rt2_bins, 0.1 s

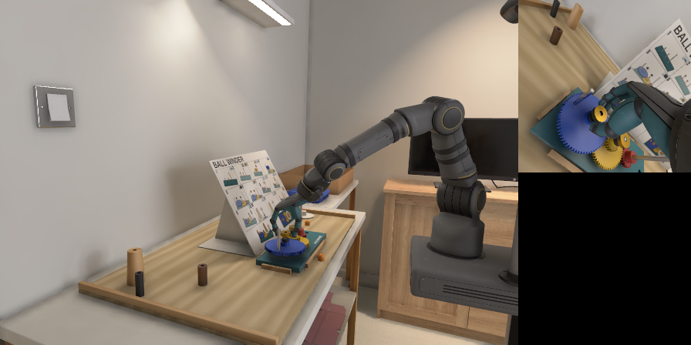R 492 261 93, 0 0 -100, 100 -1 0, 32, tips 12 17 104, 20 62 105, 6 61 105. Base. Camera 210 1097 391, 39 -91 -15, -92 -40 1

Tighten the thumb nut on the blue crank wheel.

0 128 128 128 128 128 128 138 128 128 128 128 128 128 128 128 128 128 128 128
